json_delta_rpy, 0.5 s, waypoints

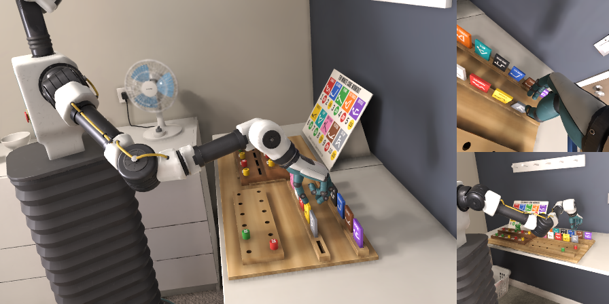R 480 -633 1027, 0 1 -100, 91 -41 0, 19, tips 15 29 124, 24 64 125, 7 64 125, -10 40 66, -21 39 60. Base. Camera -86 -1363 1574, 39 83 -39, 87 -47 -12

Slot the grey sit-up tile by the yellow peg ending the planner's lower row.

{"arm": {"position": {"x": -2.3, "y": -6.0, "z": -21.1}, "rotation": {"roll": -0.3, "pitch": 0.0, "yaw": -0.1}, "thumb": {"thumb_x": 0.0, "thumb_y": -0.2, "thumb_z": 0.0}, "index": {"index_x": 0.0, "index_y": 0.1, "index_z": 0.0}, "middle": {"middle_x": 0.0, "middle_y": 0.1, "middle_z": 0.0}, "ring": {"ring_x": -0.1, "ring_y": 0.4, "ring_z": -0.5}, "little": {"little_x": -0.6, "little_y": 0.1, "little_z": -0.5}}}
